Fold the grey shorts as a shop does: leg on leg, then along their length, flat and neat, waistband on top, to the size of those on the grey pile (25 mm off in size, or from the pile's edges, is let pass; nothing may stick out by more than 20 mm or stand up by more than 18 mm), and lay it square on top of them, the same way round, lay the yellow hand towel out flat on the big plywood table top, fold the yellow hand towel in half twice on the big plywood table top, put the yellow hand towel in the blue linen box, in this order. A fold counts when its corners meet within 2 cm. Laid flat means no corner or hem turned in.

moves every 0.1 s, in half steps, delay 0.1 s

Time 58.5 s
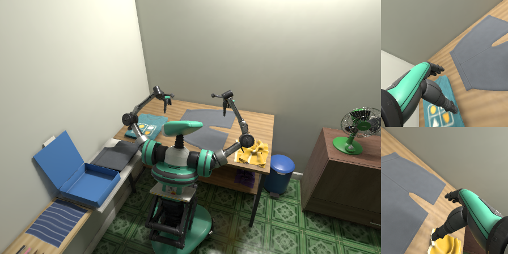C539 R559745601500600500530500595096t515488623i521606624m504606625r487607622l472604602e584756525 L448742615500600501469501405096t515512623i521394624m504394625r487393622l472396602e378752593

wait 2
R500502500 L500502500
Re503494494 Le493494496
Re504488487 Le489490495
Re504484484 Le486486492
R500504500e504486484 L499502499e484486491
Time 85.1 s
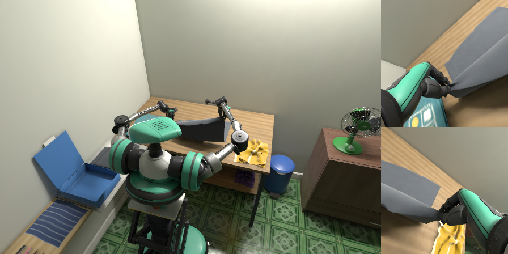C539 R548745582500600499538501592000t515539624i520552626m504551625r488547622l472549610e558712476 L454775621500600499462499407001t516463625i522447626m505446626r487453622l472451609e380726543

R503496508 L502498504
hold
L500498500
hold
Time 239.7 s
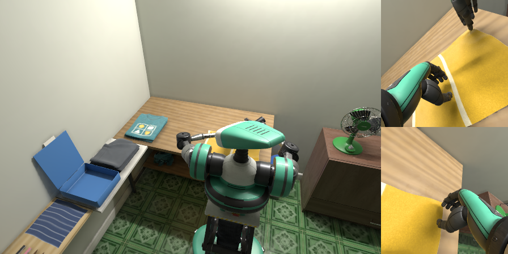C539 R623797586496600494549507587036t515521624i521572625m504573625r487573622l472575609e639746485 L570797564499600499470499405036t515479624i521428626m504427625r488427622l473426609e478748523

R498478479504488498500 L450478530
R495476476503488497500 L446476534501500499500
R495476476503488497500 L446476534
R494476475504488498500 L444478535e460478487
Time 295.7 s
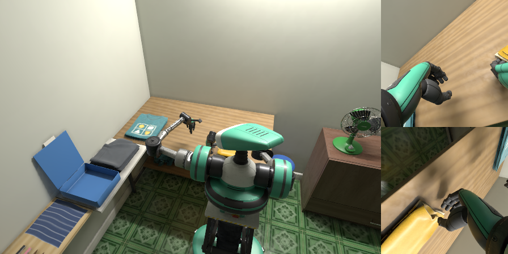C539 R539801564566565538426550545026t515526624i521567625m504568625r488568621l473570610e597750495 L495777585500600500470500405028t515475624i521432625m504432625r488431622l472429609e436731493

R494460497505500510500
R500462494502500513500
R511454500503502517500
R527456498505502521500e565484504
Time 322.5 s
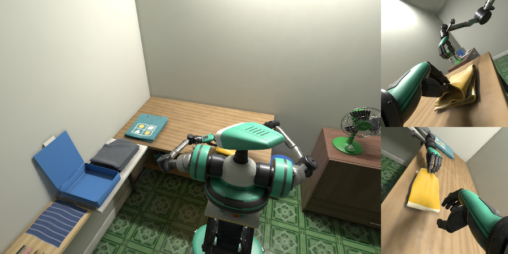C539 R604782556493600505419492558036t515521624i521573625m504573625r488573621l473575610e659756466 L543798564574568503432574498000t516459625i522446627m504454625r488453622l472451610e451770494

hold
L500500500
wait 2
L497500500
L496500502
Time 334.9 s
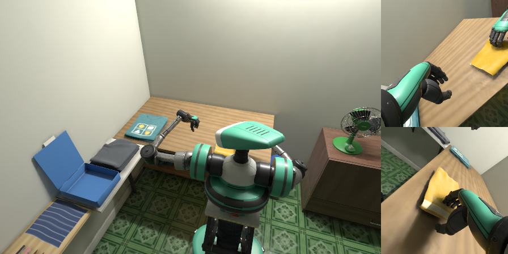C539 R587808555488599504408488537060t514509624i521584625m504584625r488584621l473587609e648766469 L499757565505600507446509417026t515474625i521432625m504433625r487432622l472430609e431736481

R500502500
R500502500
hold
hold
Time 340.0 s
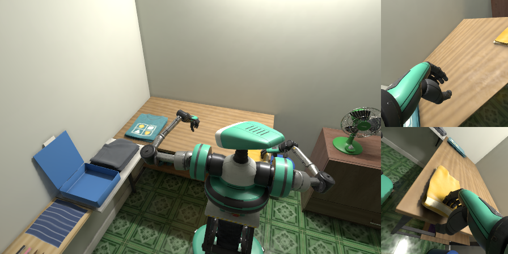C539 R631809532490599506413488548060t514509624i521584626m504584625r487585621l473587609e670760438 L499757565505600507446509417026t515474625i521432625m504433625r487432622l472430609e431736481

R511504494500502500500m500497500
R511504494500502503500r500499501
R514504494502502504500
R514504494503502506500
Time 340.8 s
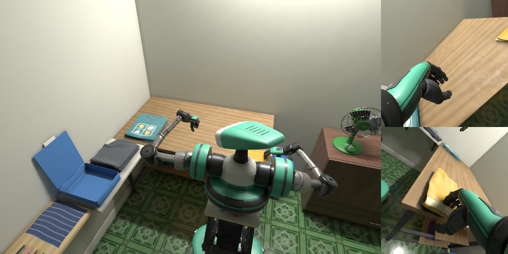C539 R635810530481598511415478548059t514509624i521584626m504583625r487585622l473587609e671760433 L499757565505600507446509417026t515474625i521432625m504433625r487432622l472430609e431736481

R510508495510500515500
R510510495510500515500
R510510495509500517500
R508510497509500517500i501500499
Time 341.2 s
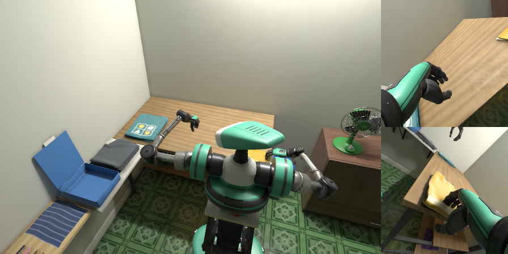C539 R637811529468593518419463546060t514509624i520584626m504584625r487585621l473587609e670762430 L499757565505600507446509417026t515474625i521432625m504433625r487432622l472430609e431736481

R508510497509500514500m500499500
R507512498507500515500
R507510498509500517500i500499500
R508510497509500517500
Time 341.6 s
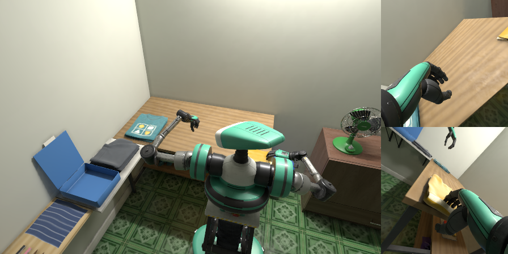C539 R638813528457587524424451543061t514509624i521585625m504585625r487586621l473587609e668766429 L499757565505600507446509417026t515474625i521432625m504433625r487432622l472430609e431736481

R508510497510502515500i500498501
R507510498510500515500
R507508498509500517500
R506508497507500515500
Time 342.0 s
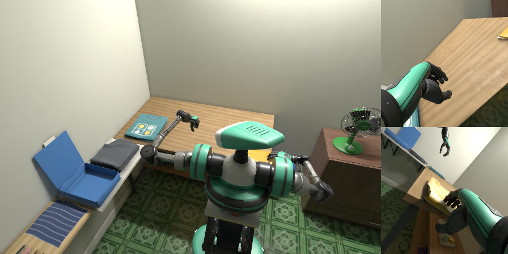C539 R639814528447579530431439539061t514509624i521585625m504585625r487586621l473587609e665770429 L499757565505600507446509417026t515474625i521432625m504433625r487432622l472430609e431736481

R507508498509500514500
R507510498510500515500
R506510497509502517500
R506508497509502517500
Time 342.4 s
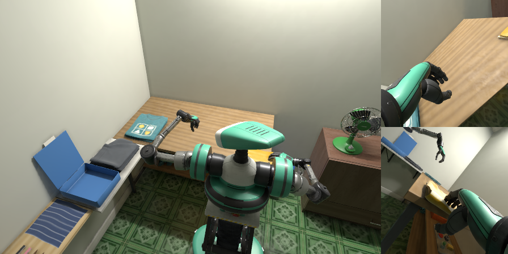C539 R640815528439571535439429535061t514509624i521585626m504585625r487586621l473587609e662773430 L499757565505600507446509417026t515474625i521432625m504433625r487432622l472430609e431736481

R506508497509500517500i500497500
R506508500509500517500
R506508500509500514500
R503506500507500513500
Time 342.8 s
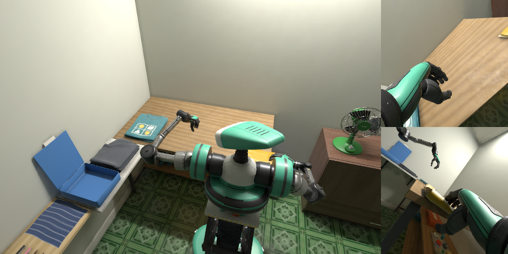C539 R641816527431561540447420530060t514509624i521584626m504585625r487586621l473587609e659777433 L499757565505600507446509417026t515474625i521432625m504433625r487432622l472430609e431736481

R503506500506500511500
R503506500505500510500i499497500
R500504500503500506500m499498499
R500502500
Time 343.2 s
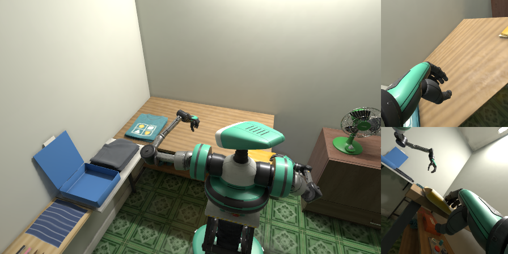C539 R641817527427554542453416527060t514509624i521584626m504584625r487586621l473587609e657778436 L499757565505600507446509417026t515474625i521432625m504433625r487432622l472430609e431736481

hold
R500502500500500500500
hold
R500500503t501504500i501496499m501496500r500496501l500496500
R499498501t501505500i501495500m501495501r500495501l500494500
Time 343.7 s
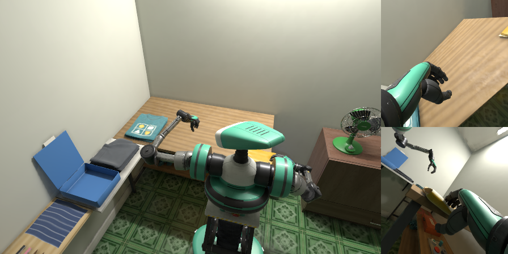C539 R641817527427554542453416527059t515510624i521584625m503584625r487585621l473585609e657778436 L499757565505600507446509417026t515474625i521432625m504433625r487432622l472430609e431736481

R497496503t500505500i500495500r500495500l500495500
R496494502t500504500i500495500m500495500r500495500l500495500
R496494502t500504500i500495500m500495500r500495500l500495500
R496494502t500504500i500495500m500495500r500495500l500495500
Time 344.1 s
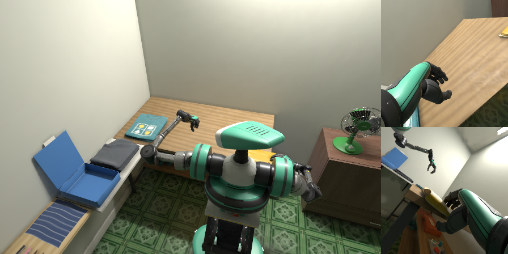C539 R641815528427554542453416527048t515516624i521579625m504578625r487578622l473578609e657778435 L499757565505600507446509417026t515474625i521432625m504433625r487432622l472430609e431736481

R496494502t500504500i500495500m500495500r500495500l500495500
R496494502t500504500i500495500m500495500r500495500l500495500
R497494503t500504500i500495500m500495500r500495500l500495500
R497492503t500504500i500495500m500495500r500494500l500495500
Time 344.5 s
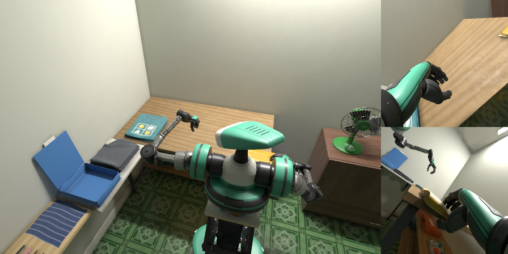C539 R640814528427554542453416527038t515521624i521574625m504573626r487573622l472572609e658778435 L499757565505600507446509417026t515474625i521432625m504433625r487432622l472430609e431736481

R496492502t500504500i500495500m500494500r500494500l500495500
R496494502t500504500i500495500m500495500r500494500l500495500
R496494502t500504500i500495500m500494500r500494500l500495500
R497492503t500504500i500495500m500494500r500494500l500495500
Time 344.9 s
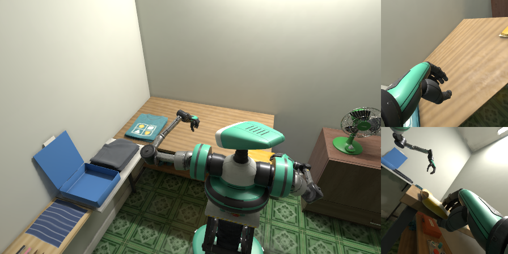C539 R639813528427554542453416527029t515525624i521569626m504567626r487567622l472566609e658778434 L499757565505600507446509417026t515474625i521432625m504433625r487432622l472430609e431736481

R497492503t500504500i500494500m500494500r500494499l500495500
R497492503t500505500i500494500m500494500r500494499l500495500
R497494500t500505500i500494500m500494499r500494500l500495500
Rt500505500i500494500m500493499r500495500l500495500
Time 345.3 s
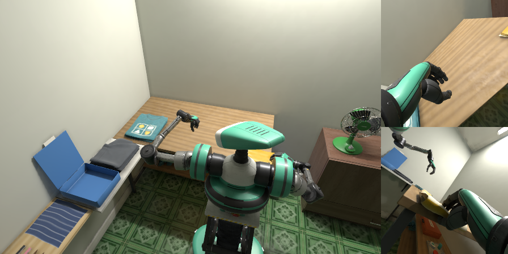C539 R639811529427554542453416527016t515530625i521562626m504560626r487559622l472559609e658777434 L499757565505600507446509417026t515474625i521432625m504433625r487432622l472430609e431736481

Rt500505500i500493500m500493500r500495500l500495500
R500500500t500506499i500492499m500494499r500494500l500495500
Rt500507500i500491499m500492499r500494500l500495500
Rt500503499i500491498m500492498r501493499l500495500
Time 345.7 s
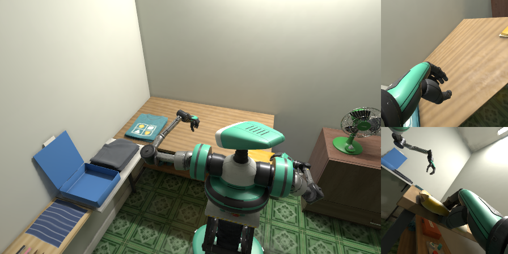C539 R639811529427554542453416527011t515532625i521557627m503557627r487554623l472553609e658777434 L499757565505600507446509417026t515474625i521432625m504433625r487432622l472430609e431736481

Rt500510497m501494497r501493499
Rt502526491i498484494m501490495
Rt504538484i498478491m501488494
Rt504539482i498476490m501487494r501492496
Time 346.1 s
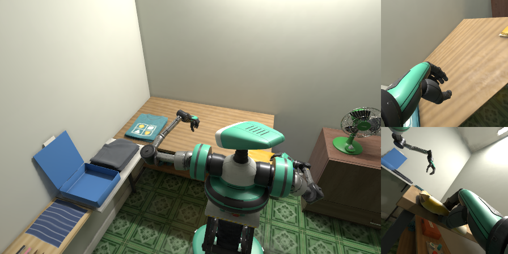C539 R639811529427554542453416526006t515534625i520556627m503555627r487551623l472549609e658777434 L499757565505600507446509417026t515474625i521432625m504433625r487432622l472430609e431736481

R500504500i499476489
Rm502486493r502492496
Rt505538482i498476489
R500504500
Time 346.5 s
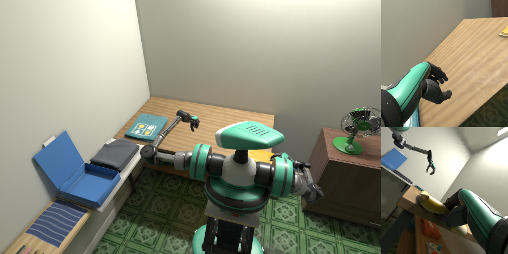C539 R639811529427554542453416526005t515535625i522555627m501554627r487550623l472549609e658777434 L499757565505600507446509417026t515474625i521432625m504433625r487432622l472430609e431736481

R499498501
R497490500i497475489r501493497
R496480502
R492470503
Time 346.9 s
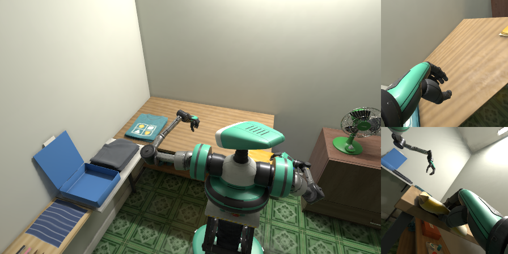C539 R638808529427554542453416527005t515535625i522555627m501554627r487548622l472549609e659777432 L499757565505600507446509417026t515474625i521432625m504433625r487432622l472430609e431736481

R489462506499500501500
R486458506497500500500
R485456507
R482456508
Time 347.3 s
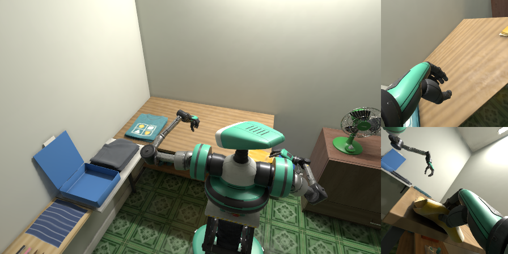C539 R636801530427555541453416528005t515535625i522555627m501554627r487547622l472549609e661775431 L499757565505600507446509417026t515474625i521432625m504433625r487432622l472430609e431736481

R480458509m504486494
R478458509
R475460512500500500500m504486493
R473460511t504539481
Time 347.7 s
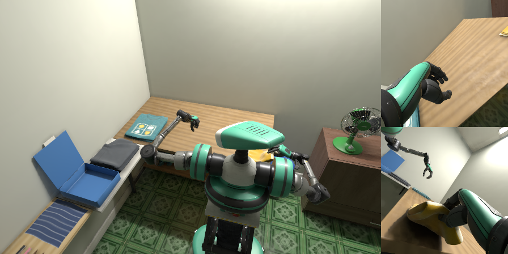C539 R631791533427555541452417528005t516535625i522555627m504554627r487546621l472549609e663772429 L499757565505600507446509417026t515474625i521432625m504433625r487432622l472430609e431736481

R473460511
R472460512
R472462512500500500500
R475462512
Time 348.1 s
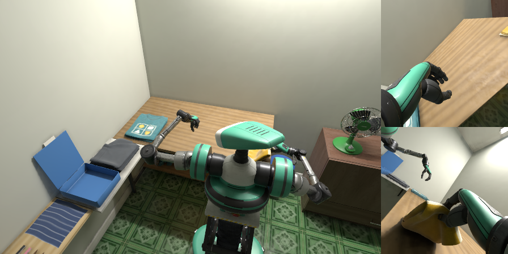C539 R625783535427556541452417528005t517535625i522555627m507554627r487545621l472549609e664771430 L499757565505600507446509417026t515474625i521432625m504433625r487432622l472430609e431736481

R476460511500502500500
R476458511501504499500
R476458511501504499500
R475458509500504500500
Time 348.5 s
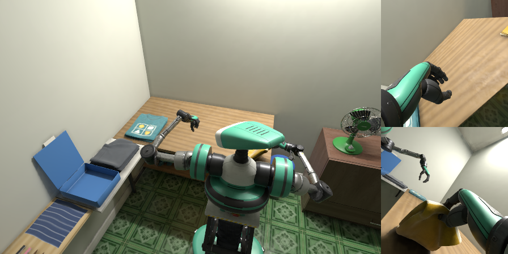C539 R620774538429556542452417529005t517535625i522555627m507554627r487545621l472549609e666769430 L499757565505600507446509417026t515474625i521432625m504433625r487432622l472430609e431736481

R475460509500504500500
R476460511500504500500
R478460512501504501500
R478460509501504501500
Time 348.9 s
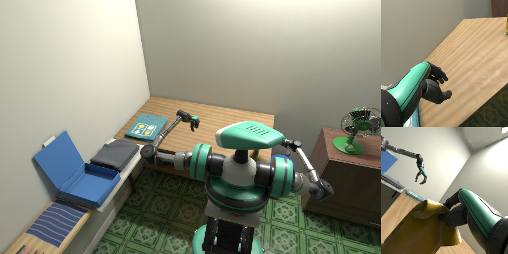C539 R614766540430556544453417531005t517535625i522555627m507554627r487545621l472549609e667767431 L499757565505600507446509417026t515474625i521432625m504433625r487432622l472430609e431736481

R480464509500504500500
R485470507
R487478505
R490486502501502501500
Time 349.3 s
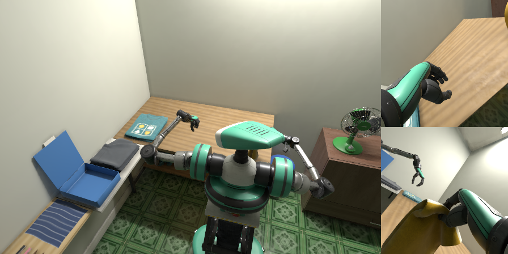C539 R611760542431557545453418531005t517535625i522555627m507554627r487545621l472549609e668765433 L499757565505600507446509417026t515474625i521432625m504433625r487432622l472430609e431736481

R496492502
hold
hold
hold
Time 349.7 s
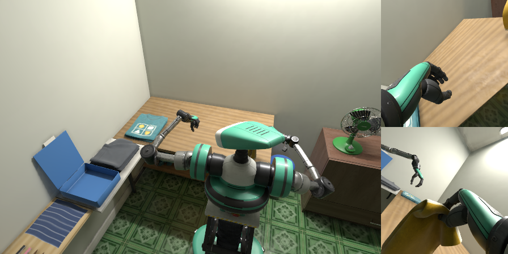C539 R610759542431556546454417532005t517535625i522555627m507554627r487545621l472549609e668765433 L499757565505600507446509417026t515474625i521432625m504433625r487432622l472430609e431736481

hold
hold
hold
hold
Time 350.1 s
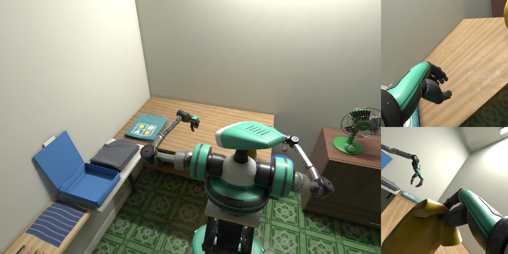C539 R610759542431556546454417531005t517535625i522555627m507554627r487545621l472549609e668765433 L499757565505600507446509417026t515474625i521432625m504433625r487432622l472430609e431736481

hold
hold
hold
hold
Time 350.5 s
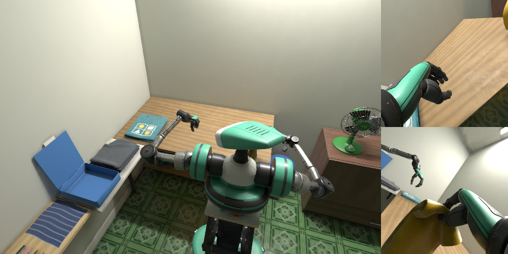C539 R610759542431556546454417531005t517535625i522555627m507554627r487545621l472549609e668765433 L499757565505600507446509417026t515474625i521432625m504433625r487432622l472430609e431736481

hold
hold
hold
hold
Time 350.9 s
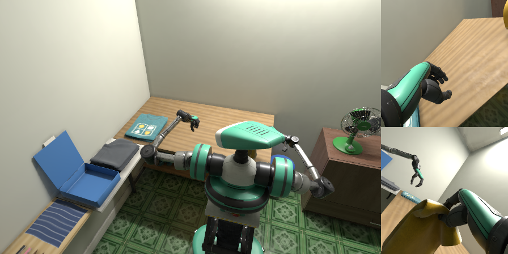C539 R610759542431556546454417531005t517535625i522555627m507554627r487545621l472549609e668765433 L499757565505600507446509417026t515474625i521432625m504433625r487432622l472430609e431736481

hold
hold
hold
hold
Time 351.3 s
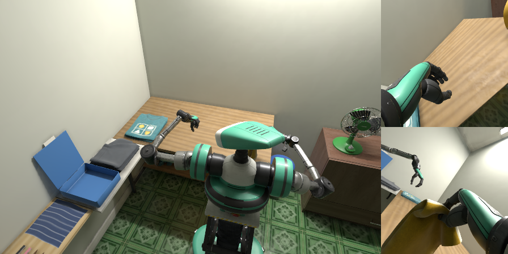C539 R610759542431556546454417531005t517535625i522555627m507554627r487545621l472549609e668765433 L499757565505600507446509417026t515474625i521432625m504433625r487432622l472430609e431736481

hold
hold
hold
hold
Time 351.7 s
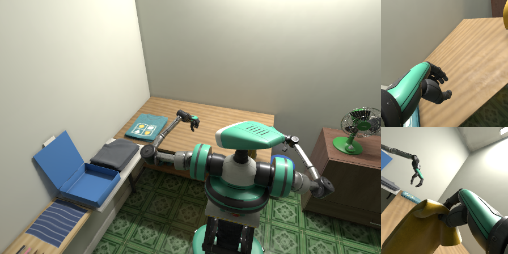C539 R610759542431556546454417531005t517535625i522555627m507554627r487545621l472549609e668765433 L499757565505600507446509417026t515474625i521432625m504433625r487432622l472430609e431736481

hold
hold
hold
hold
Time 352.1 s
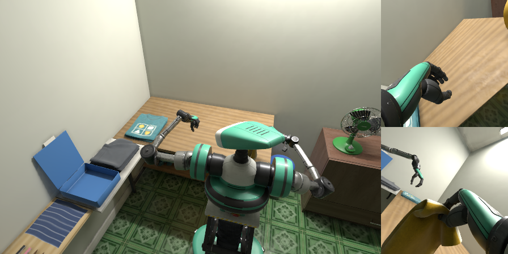C539 R610759542431556546454417531005t517535625i522555627m507554627r487545621l472549609e668765433 L499757565505600507446509417026t515474625i521432625m504433625r487432622l472430609e431736481

hold
hold
hold
hold
